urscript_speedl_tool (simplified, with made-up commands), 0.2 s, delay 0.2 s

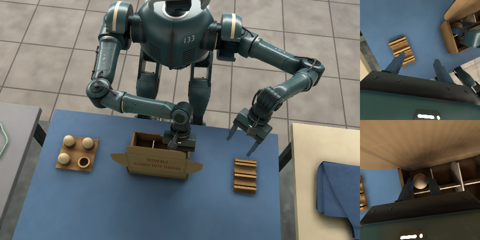R 31 1133 428, -6 87 -49, -99 0 12, 37. L 239 1028 456, -28 91 -30, -75 -1 66, 75. Base. Camera 1189, 3 88 47, 100 -4 0

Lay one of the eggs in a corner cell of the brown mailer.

right: speedl(in_tool([-0.018, 0.001, 0.031, 0.00, 0.00, 0.00]), a=5)
right: rq_move(135)
left: speedl(in_tool([0.000, 0.000, 0.000, 0.00, 0.00, 0.00]), a=5)
left: rq_move(82)
set_base([0.000, 0.000, 0.00])
